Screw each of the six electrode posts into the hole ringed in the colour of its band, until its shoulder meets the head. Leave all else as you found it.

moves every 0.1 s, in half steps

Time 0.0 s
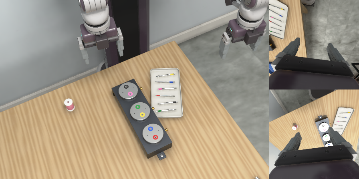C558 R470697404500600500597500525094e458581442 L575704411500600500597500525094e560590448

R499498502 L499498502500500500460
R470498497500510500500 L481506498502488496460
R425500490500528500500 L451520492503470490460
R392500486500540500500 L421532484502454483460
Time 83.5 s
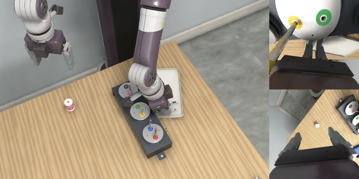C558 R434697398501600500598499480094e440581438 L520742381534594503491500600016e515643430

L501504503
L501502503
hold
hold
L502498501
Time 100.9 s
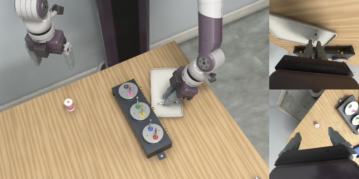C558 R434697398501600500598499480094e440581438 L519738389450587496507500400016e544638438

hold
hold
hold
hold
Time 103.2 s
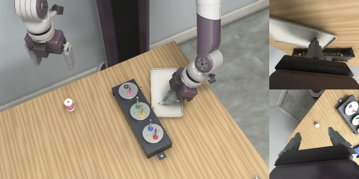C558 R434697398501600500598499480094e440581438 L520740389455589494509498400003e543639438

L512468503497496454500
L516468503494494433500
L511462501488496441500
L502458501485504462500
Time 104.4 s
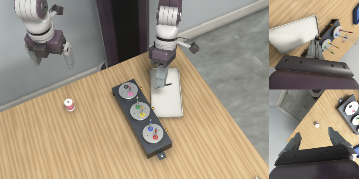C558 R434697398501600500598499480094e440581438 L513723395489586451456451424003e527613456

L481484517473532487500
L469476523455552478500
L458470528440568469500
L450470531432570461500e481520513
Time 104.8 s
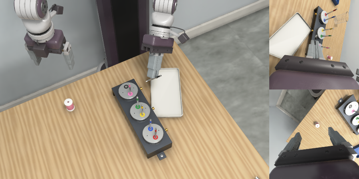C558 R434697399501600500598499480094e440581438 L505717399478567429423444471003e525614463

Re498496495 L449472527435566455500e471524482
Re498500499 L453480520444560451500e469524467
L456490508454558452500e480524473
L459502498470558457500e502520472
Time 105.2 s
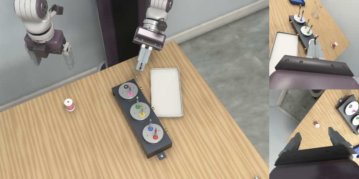C558 R434697398501600500598499480094e440581437 L495714402463548420407476528003e519618458

Re500500500 L461514493482560465500e527520486
Re501500498 L464520487488566474500e546526497
L470522488492564480500
L479518492493554488500
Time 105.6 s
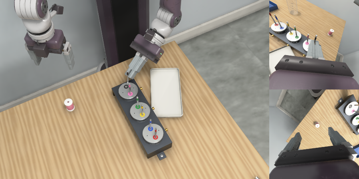C558 R434696398501600500598499480094e440580437 L487719400439549438428498569003e526624455

L487514496495540493500
L495506497497520496500
hold
L501498503
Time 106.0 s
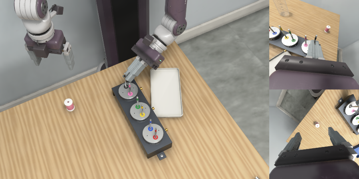C558 R434697398501600500598499480094e440580437 L486720399433550445438501578003e529626452

hold
hold
L504506502
L503512504
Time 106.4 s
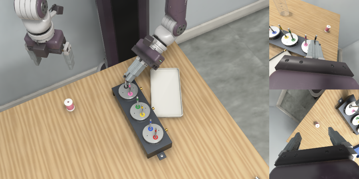C558 R434697398501600500598499480094e440580437 L486721399433550446438501578003e529627452

L502510505
L501506503
L501504503
L501502503501504498500
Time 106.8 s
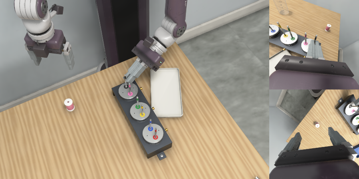C558 R434697398501600500598499480094e440580437 L486723399433550445437501578003e529629451

L501500503501516498500
L502500501500528500500
L502500501500534500500
L500500500500536500500
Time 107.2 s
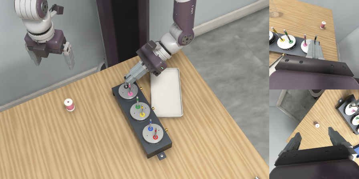C558 R434697398501600500598499480094e440580437 L487723399422550462457501590003e533630447

L500498500500536500500
L502496501498532499500
L501494503498518499500
hold
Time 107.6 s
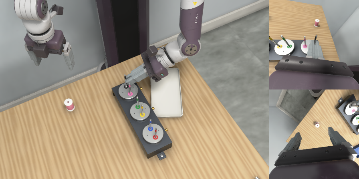C558 R434697398501600500598499480094e440580437 L487723399417551477475501597003e536632442

L501494503499500502500
hold
L501498503500500500500
hold
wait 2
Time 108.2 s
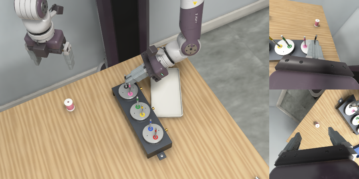C558 R434697398501600500598499480094e440580437 L487723399417551477474501597003e536632442

L501498503500500500510
L501498503500500500509
hold
hold
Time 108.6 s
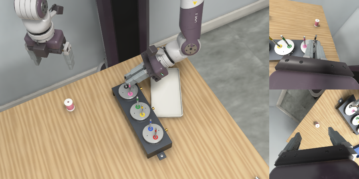C558 R434697398501600500598499480094e440580437 L487723399417551477474501597012e536631442

L501498503499500502500
L495496502495486515500
L489494499490470531500
L488494497484462537500
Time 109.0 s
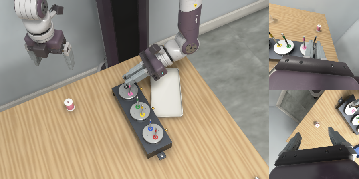C558 R434697398501600500598499480094e440580437 L485722398415537463461501592012e536635444

Re501500498 L490494493480460537500e483562532
L494496499486472524500e486546533
L494496508
L478496496498496504500
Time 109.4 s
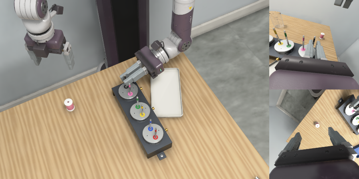C558 R434697398501600500598499480094e440581438 L483722398418522448446501584012e533644449

L458498476
L445498467
L437498465
L458498471
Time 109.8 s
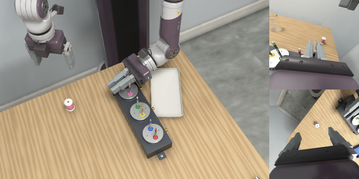C558 R434697398501600500598499480094e440581438 L471722390418521447446500584013e526646448

L491498482
L527498504
R504498502 L553498528
L565498536
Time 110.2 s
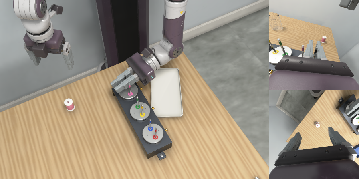C558 R434697398501600500598499479094e440581438 L477722393418521447446501584013e528646448

L564498533
L537498529
L504498524
L473498505
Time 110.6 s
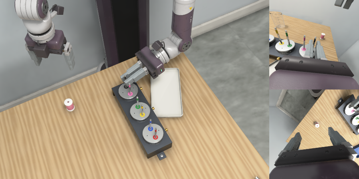C558 R434697398501600500598499480094e440581437 L483722398418521447445500584012e533644449

L454498480
L445498467
L439498464
L460498472
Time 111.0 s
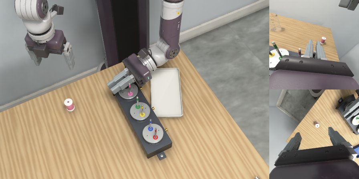C558 R434697398501600500598499480094e440581437 L473722391418521447446501584013e526646448

L491498482
L527498504
L553498528
L565496536
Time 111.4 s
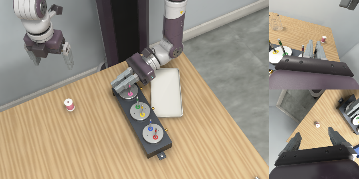C558 R434697398501600500598499479094e440581437 L477722392418521447446501584013e528646448

L564498533
L539498530
L506498525
L473498505
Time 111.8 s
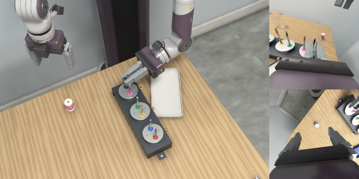C558 R434697398501600500598499480094e440581437 L483722398418521447445500584012e533644449

L454498480
L445498467
L438498463
L458498471
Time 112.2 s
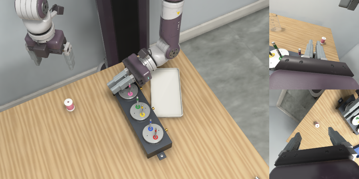C558 R434697398501600500598499480094e440581437 L471722390418521447446500584013e526646448

L493498483
L529498505
L553498528
L563498535
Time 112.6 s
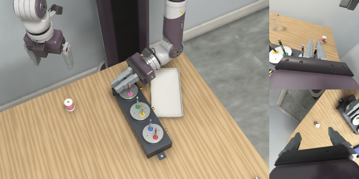C558 R434697398501600500598499479094e440581437 L477722393418521447446501584013e528646448

L562498532
L539498530
L506498525
L475498506
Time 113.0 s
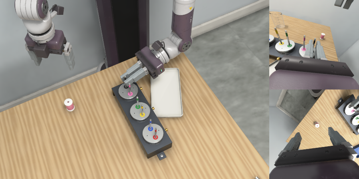C558 R434697398501600500598499480094e440581437 L483722398418521447446500584012e533644449

L454498480
L443498466
L438498463
L457498470
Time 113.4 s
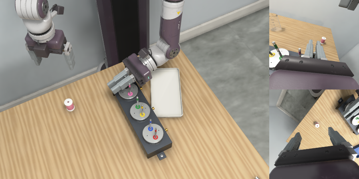C558 R434697398500600500598500480094e440581437 L473722391418521447446501584013e526646448

R499498502 L491498482
L527498504
L553498528
R505498503 L565498536
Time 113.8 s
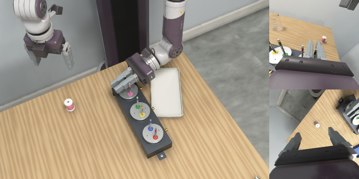C558 R434697398501600500598499479094e440581437 L477722392418521447446501584013e528646448

L560498531
R501498503 L538498523
L512498517500502500487
hold
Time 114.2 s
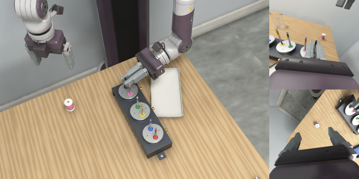C558 R434697398501600500598499480094e440581437 L484722396418521447446501584011e533645449

R501498503
hold
hold
L499498502500510500500
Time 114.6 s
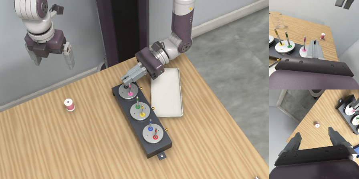C558 R434697398501600500598499480094e440581437 L483722397417521448447501585004e533644449

L498498504500524500500
L498498504499530502500
L498498504497530501500
L497498505498530499500
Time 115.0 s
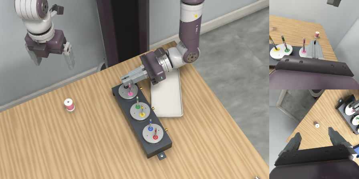C558 R434697398501600500598499480094e440581437 L483722397407521469468501595004e537647445

L498498504500530500512
L498498504499520502500
hold
hold
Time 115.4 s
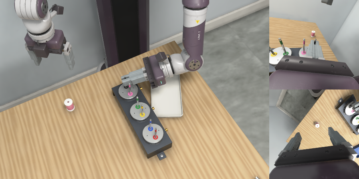C558 R434697398501600500598499480094e440581438 L483722398404521480480501598003e538649442

hold
hold
hold
hold
R501498503 L525492508
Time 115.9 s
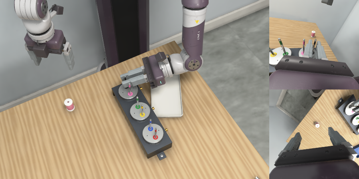C558 R434697398501600500598499480094e440581437 L483722398404521480480501598016e538650442

L548484512
L552470512500500500497
L546456511500500500540
L540444510500502500540
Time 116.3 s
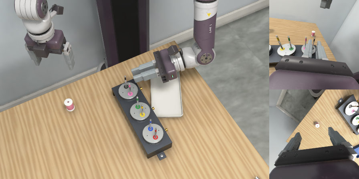C558 R434697398501600500598499480094e440581437 L493716400404521479479501598033e545643444

L535438510500502500540
L528442507500502500539
L522454506
L513472504
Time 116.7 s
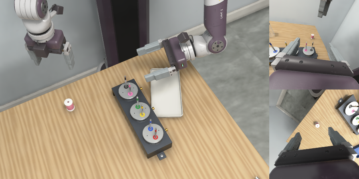C558 R434697398501600500598499480094e440581437 L499704401404522480480501598094e549632447

L505490503499500502500
hold
L499498502
hold
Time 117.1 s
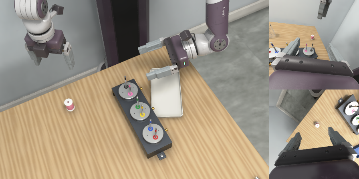C558 R434697398501600500598499480094e440581437 L500703401404521480480501598094e549632447

hold
hold
hold
hold
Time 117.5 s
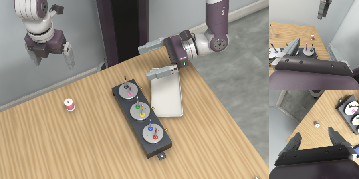C558 R434697398501600500598499480094e440581437 L500703401404521480480501598094e549632447

hold
hold
hold
hold
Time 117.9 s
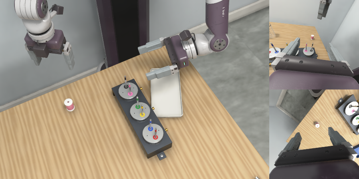C558 R434697398501600500598499480094e440581437 L500703401404521480480501598094e549632447

done
